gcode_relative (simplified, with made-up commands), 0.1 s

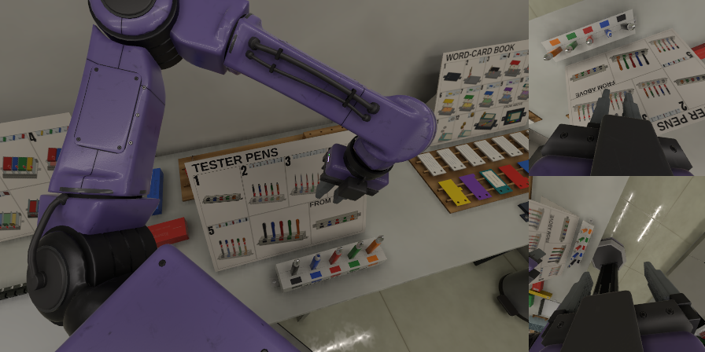R 380 -188 416, 0 0 -100, 0 -100 0, 94. L 402 97 244, 2 25 -97, -40 89 22, 26. Base. Head 36 54. Camera 109 43 670, 48 35 -81, 59 -81 0

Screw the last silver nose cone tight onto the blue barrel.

T2 G91 G1 X6.2 Y15.5 Z12.2 A0.3 B-0.9 C7.1 S26.2
